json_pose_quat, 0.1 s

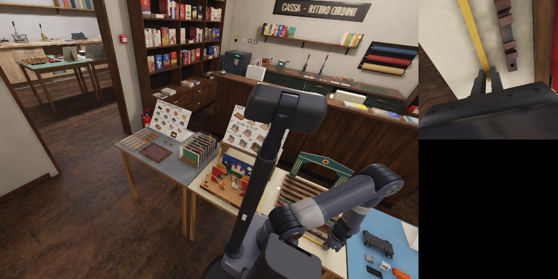R 287 -284 -12, -1 1 -100, 100 -4 -1, 13. Base. Camera -453 137 972, 73 36 -58, 49 -87 9
{"arm": {"position": [0.287, -0.284, -0.012], "rotation": [0.005, -0.721, -0.693, -0.001], "gripper": 0.013}, "base": [0.000, 0.000, 0.000]}

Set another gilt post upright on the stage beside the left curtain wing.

{"arm": {"position": [0.287, -0.284, -0.013], "gripper": 0.024}}
